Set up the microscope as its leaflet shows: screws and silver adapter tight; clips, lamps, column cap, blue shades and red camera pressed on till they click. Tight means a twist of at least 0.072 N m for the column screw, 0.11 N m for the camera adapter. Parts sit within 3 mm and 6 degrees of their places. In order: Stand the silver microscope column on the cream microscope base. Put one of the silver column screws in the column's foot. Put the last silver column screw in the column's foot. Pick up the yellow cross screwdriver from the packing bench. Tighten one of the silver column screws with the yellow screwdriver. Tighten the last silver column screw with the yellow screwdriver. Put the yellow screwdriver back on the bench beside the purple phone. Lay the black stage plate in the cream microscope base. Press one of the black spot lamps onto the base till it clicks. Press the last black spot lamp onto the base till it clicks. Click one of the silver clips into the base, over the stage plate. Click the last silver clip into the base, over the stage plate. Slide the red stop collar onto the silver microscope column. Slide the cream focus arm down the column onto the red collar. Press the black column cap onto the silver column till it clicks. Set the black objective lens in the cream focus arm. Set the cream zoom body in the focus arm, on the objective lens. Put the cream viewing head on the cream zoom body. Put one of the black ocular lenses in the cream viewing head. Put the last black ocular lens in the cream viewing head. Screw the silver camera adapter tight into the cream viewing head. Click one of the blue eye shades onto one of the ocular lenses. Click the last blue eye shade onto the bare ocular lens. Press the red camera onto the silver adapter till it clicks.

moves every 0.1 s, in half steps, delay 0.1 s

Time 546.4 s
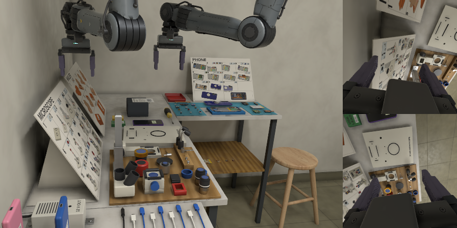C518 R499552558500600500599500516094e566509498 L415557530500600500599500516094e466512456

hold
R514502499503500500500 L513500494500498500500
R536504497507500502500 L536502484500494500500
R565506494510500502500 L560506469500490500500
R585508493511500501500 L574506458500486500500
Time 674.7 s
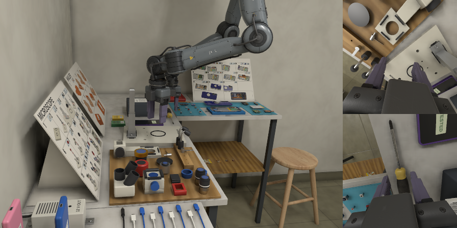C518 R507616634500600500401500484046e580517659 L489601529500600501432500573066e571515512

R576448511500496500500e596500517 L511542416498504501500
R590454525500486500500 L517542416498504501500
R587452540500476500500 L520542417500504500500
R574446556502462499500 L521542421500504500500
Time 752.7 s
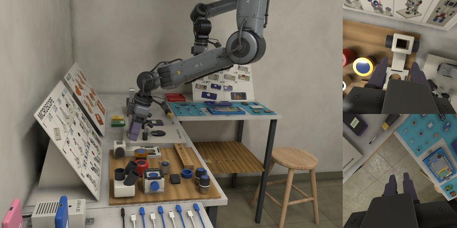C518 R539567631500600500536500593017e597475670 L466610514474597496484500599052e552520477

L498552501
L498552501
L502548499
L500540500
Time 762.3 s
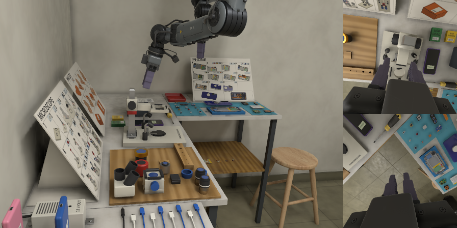C518 R539549631500600500536500593017e597457670 L477573554474597497490500599044e542501484

L530548406
L531548405500498500500
L530548404
L531548405500498500500
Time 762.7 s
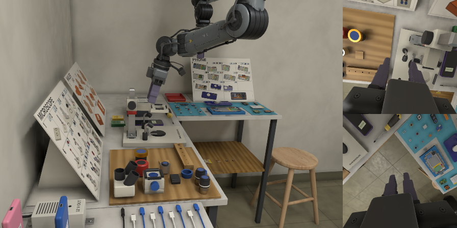C518 R539549631500600500536500593017e597457670 L484583534474597497489500599044e556501472

L531548405
L530548406500498500500
L530548404e538486458
L530548404500496500500
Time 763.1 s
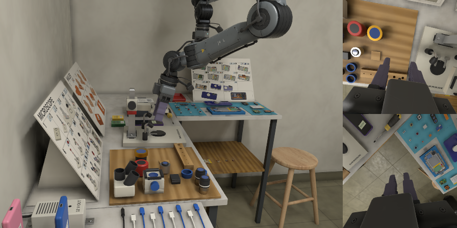C518 R539549631500600500536500593017e597457670 L491594513474597497487500599044e567499463

L531548405
L532548407500498500500
L530548404
L528548405500498500500
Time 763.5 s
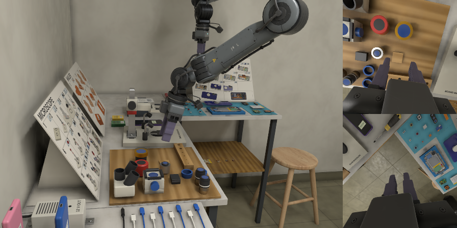C518 R539549631500600500536500593017e597457670 L498605492475597496485500599044e573495456

L529546409
L529544412500498500500
L523536427
L516526451
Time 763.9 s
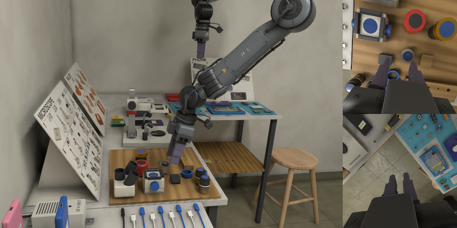C518 R539549631500600500536500593017e597457670 L504615472475597496484500599044e573494451

R498500501 L507512474
hold
L500500500
hold
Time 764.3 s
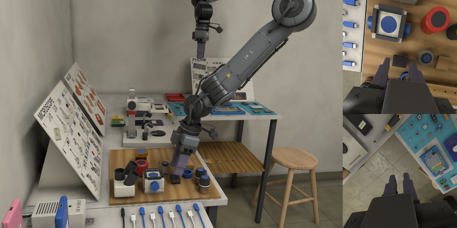C518 R539549631500600500536500593017e597457670 L506617467475597496484500599044e573493450

hold
L500500500
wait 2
L497518500
L497536500500498500500
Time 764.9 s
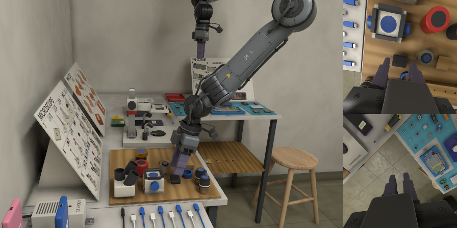C518 R539549631500600500536500593017e597457670 L506619467475597496484500599044e572494451

L497540503
L498534501
L500520500
hold
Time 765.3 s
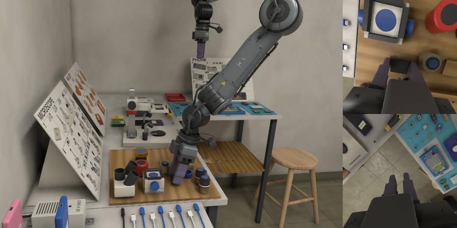C518 R539549631500600500536500593017e597457670 L505626467475597496483500599044e566497456

hold
L500500500500500500460
L500500500500500500460
L500500500500500500460
hold
L500500500500500500463
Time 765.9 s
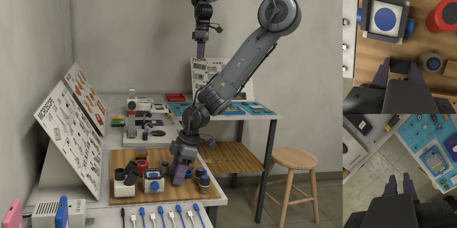C518 R539549631500600500536500593017e597457670 L505626467475597496483500599037e566497456

hold
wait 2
L497478505
L493452513e530484473
L489430524
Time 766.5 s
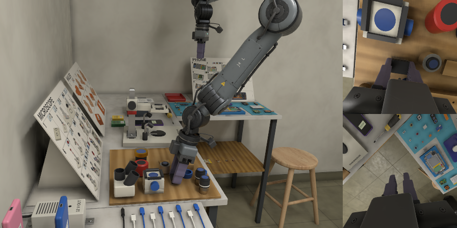C518 R539549631500600500536500593017e597457670 L505623468475597496483500599036e570495453

L484416534500502500500
L482408538
L482406538
L480406539
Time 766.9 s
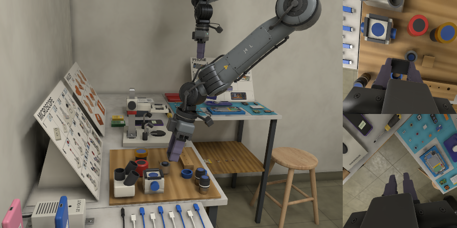C518 R539549631500600500536500593017e597457670 L502607474475597496484500599036e576492449

L480406539
L480406542500502500500
L480408545e500494487
L475416554
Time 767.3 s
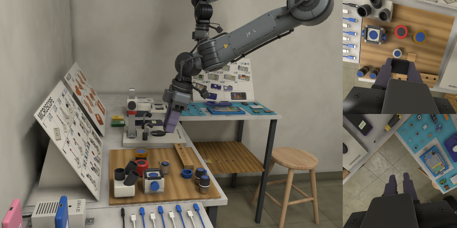C518 R539549631500600500536500593017e597457670 L497583484475597496485500599036e581489446

L468428565
L462448580500502500500
L458466588
L458482591500502500500
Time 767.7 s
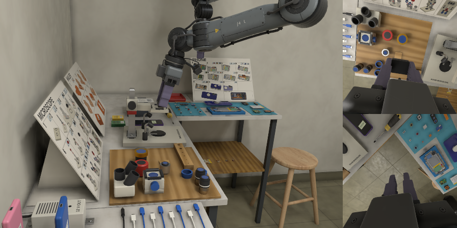C518 R539549631500600500536500593017e597457670 L491570497474597496485500599036e574491446

L456494595
L456500595500502500500
L456500595
L457500597500504500500
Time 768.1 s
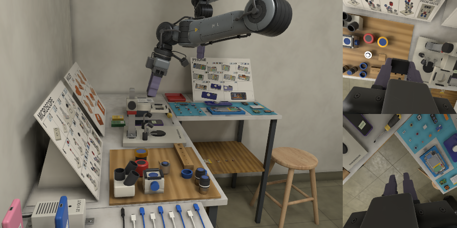C518 R539549631500600500536500593017e597458670 L480568520474597496487501599036e551499458

L456502595
L456504595
L458506594503502500500
L459508592
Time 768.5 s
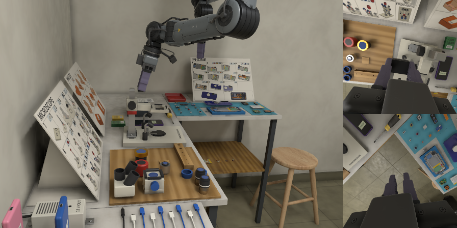C518 R539549631500600500536500593017e597458670 L470569541474597496488501599036e538501476

L461510586500502500500
L469508569500502500500
L478506549
L489504524
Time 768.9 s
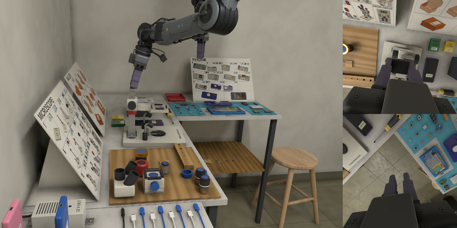C518 R539549631500600500536500593017e597458670 L462571558474597497490500599036e530499491

hold
L500500500500502500500
hold
hold
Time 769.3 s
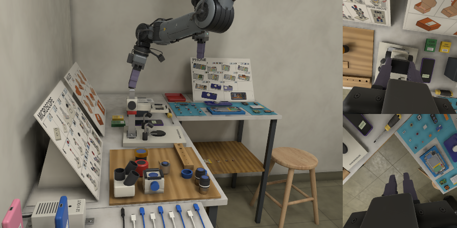C518 R539549631500600500536500593017e597457670 L461571560474597497491500600036e530498492

L500508500
L502516499
L502518499
L500518500
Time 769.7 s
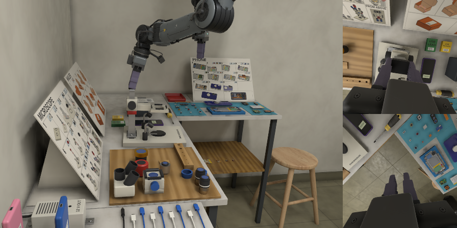C518 R539549631500600500536500593017e597457670 L461574560474597497491500600036e530498493

L500518500
L500516500
hold
hold
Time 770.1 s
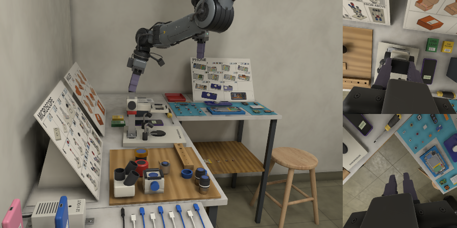C518 R539549631500600500536500593017e597457670 L461576560474597497491500600036e530498494

hold
L500504497
L499498498
hold
L500496500
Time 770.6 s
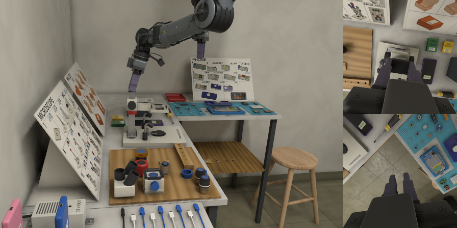C518 R539549631500600500536500593017e597458670 L461576560475597498491500600036e530498494

hold
hold
L500500500
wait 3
L500500500500500500510
L500500500500500500507
hold
hold
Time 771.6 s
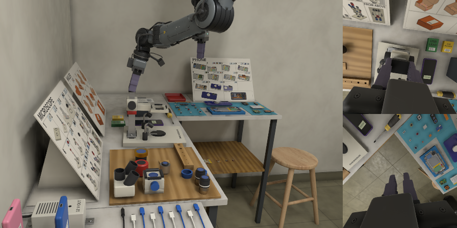C518 R539549631500600500536500593017e597457670 L461576560475597498491500600036e530498494

hold
hold
hold
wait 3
L502480499500500500515
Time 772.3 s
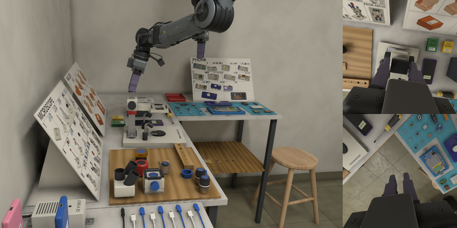C518 R539549631500600500536500593017e597457670 L461576560474597498491500600043e530498494

L504462499
L521468501
L538486500
L548506486500498497485
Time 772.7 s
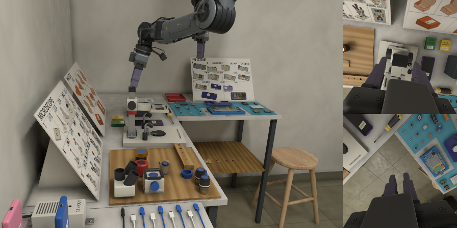C518 R539549631500600500536500593017e597457670 L466569560474597498491500600058e532499490

L546520471
L535536445501498494500
L525546423501498492510
L520550414501498489500
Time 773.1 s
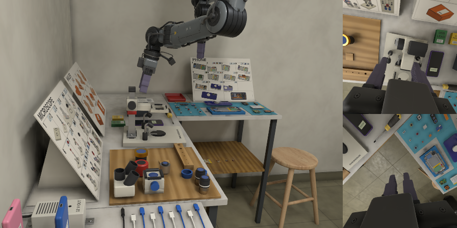C518 R539549631500600500536500593017e597457670 L474576549479598498489500599043e540501482

L518550418500498490515
L511530450501498494500
L503510482
hold
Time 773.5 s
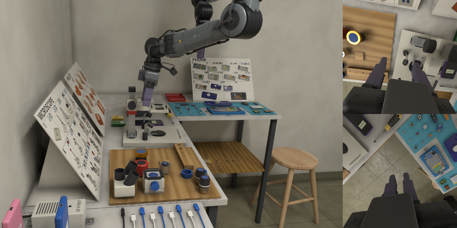C518 R539549631500600500536500593017e597457670 L477583537483599498488500599058e547502478

hold
L500500500
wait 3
L499502498
L493508495500502503500e492500491
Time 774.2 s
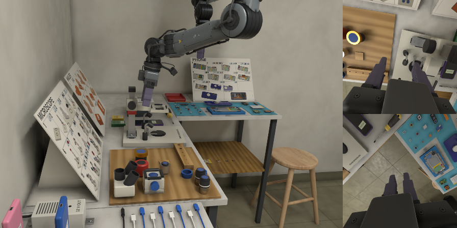C518 R539549631500600500536500593017e597457670 L477583537483599498488500599058e547502478

L486518489499504506500e482498481
L478532476499506506500e472496471
L475544466501506507500e463494463
L479554452503506503500e456490456
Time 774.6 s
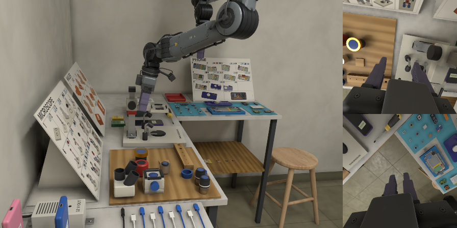C518 R539549631500600500536500593017e597458670 L472590532479598498492500600058e541501472

L487560436504504499500e452486451
L494560420504502492500e453482448
L505556405504498486500e450478448
L513546399505494481500e454476450
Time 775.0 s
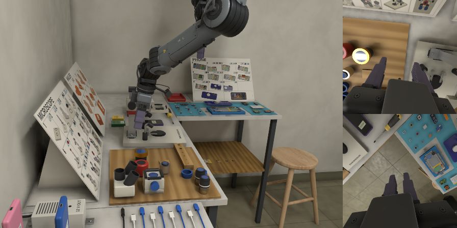C518 R539549631500600500536500593017e597457670 L471603516483599501493498600058e530497461

L520536398502490477500e460476458
L521522408498488478500e467480465
L519512428499490483500e474484475
L510506456500494490500e486490486
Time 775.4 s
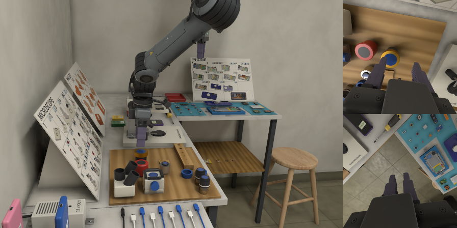C518 R539549631500600500536500593017e597458670 L476609496498600500485499599058e523493453

L506502482e495496497
L503500497500500497500e496500501
hold
hold
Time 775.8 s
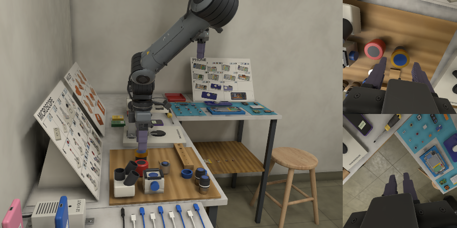C518 R539549631500600500536500593017e597457670 L477609494500600500484500599058e523492452

L498516501
L498530501
L501534502
L501528502
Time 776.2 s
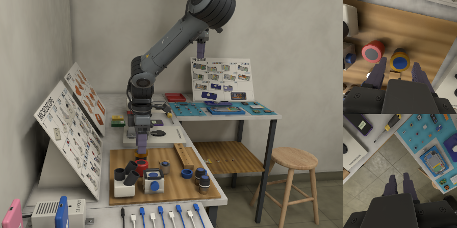C518 R539549631500600500536500593017e597458670 L476614494500600500484500599058e521493457

L500516500
hold
hold
L502500499498500501460
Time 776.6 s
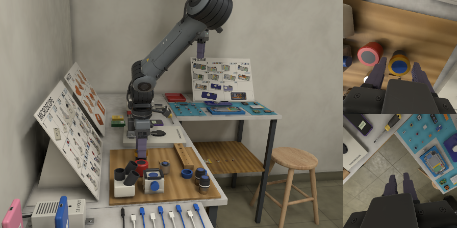C518 R539549631500600500536500593017e597458670 L476616494500600500484500599058e521493459

L502500499500500500460
L500500500500500500460
hold
hold
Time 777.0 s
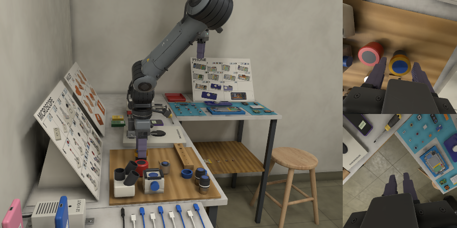C518 R539549631500600500536500593017e597458670 L476616494500600500484500599052e521494459

L500500500500500500460
L500500500500500500490
L500500500500500500490
L500500500500500500490
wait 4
L502484509
L505466519
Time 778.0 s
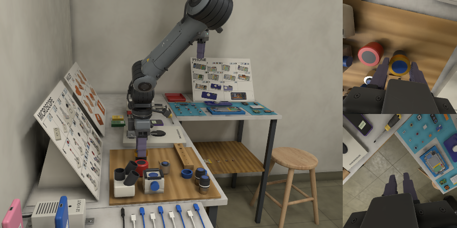C518 R539549631500600500536500593017e597458670 L476616494500600500484500599047e521494459

L506450536
L510438554500502500500
L512428565
L516426567
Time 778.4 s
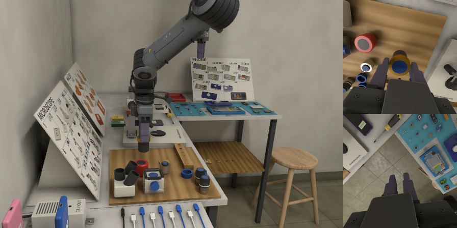C518 R539549631500600500536500593017e597458670 L478601505499600500485500599047e525494454

L516426570502502499500e506506511
L514426571
L514430574500502500500
L519440580
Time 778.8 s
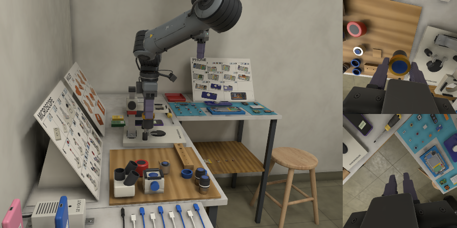C518 R539549631500600500536500593017e597458670 L482585521499600500486500599047e527496458

L519452590500504500500
L519464596
L521476599500502500500
L521488599500502500500e486500571
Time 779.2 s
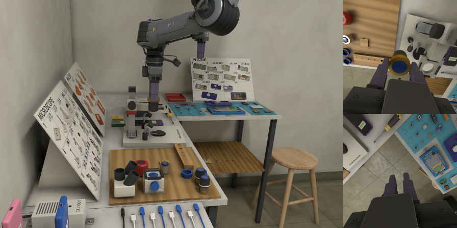C518 R539549631500600500536500593017e597458670 L485578538499600500488500599047e528498469

L520500597500504500500
L516508590
L517518569500502500500
L511522542
